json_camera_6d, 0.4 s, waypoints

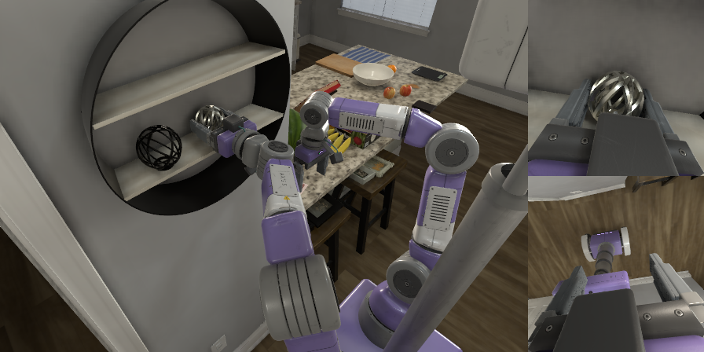R 131 6 934, 1 74 67, 72 -47 51, 94. L -133 -134 785, -70 -47 54, 72 -47 51, 70. Camera 2006, -1 -74 -67
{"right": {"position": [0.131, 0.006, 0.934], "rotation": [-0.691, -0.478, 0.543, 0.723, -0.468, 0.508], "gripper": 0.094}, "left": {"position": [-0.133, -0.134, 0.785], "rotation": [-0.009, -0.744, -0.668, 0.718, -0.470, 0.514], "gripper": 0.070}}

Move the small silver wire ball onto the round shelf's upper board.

{"right": {"position": [0.131, 0.006, 0.934], "rotation": [-0.691, -0.478, 0.543, 0.723, -0.468, 0.508], "gripper": 0.094}, "left": {"position": [-0.134, -0.145, 0.775], "rotation": [-0.008, -0.744, -0.668, 0.719, -0.469, 0.513], "gripper": 0.065}}
